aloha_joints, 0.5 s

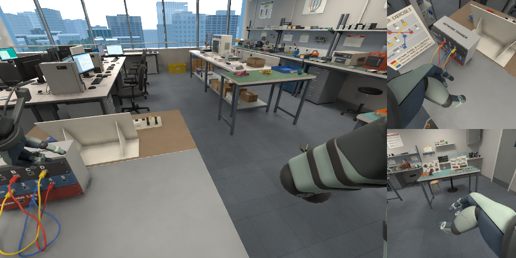R joints 157 8 -7 131 53 18 117, 449 -471 1125, 77 -30 -56, -38 -93 -2, 19, tips 13 17 104, 13 61 105, 5 36 62, -8 34 56. L joints 164 -6 -27 96 -23 -44 93, 540 285 1229, 39 -53 -75, -18 -85 50, 28, tips 13 -11 104, 13 -68 105, 5 -36 62, -8 -34 56. Torso joints 761. Base. Camera 141 -23 1517, 84 -14 -52, -17 -99 0
[2.864, -0.096, -0.463, 1.674, -0.398, -0.760, 1.616, 0.35, 0.013, -0.011, 0.104, 0.013, -0.068, 0.105, 0.005, -0.036, 0.062, -0.008, -0.034, 0.056, 2.733, 0.143, -0.119, 2.283, 0.925, 0.309, 2.050, 0.24, 0.013, 0.017, 0.104, 0.013, 0.061, 0.105, 0.005, 0.036, 0.062, -0.008, 0.034, 0.056, 0.761, 0.000, 0.000, 0.000]

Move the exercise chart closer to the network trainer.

[2.863, -0.092, -0.466, 1.674, -0.398, -0.760, 1.613, 0.35, 0.013, -0.011, 0.104, 0.013, -0.068, 0.105, 0.005, -0.036, 0.062, -0.008, -0.034, 0.056, 2.734, 0.138, -0.115, 2.286, 0.928, 0.305, 2.055, 0.24, 0.013, 0.017, 0.104, 0.012, 0.062, 0.105, 0.005, 0.037, 0.062, -0.008, 0.034, 0.056, 0.761, 0.016, 0.087, 0.064]
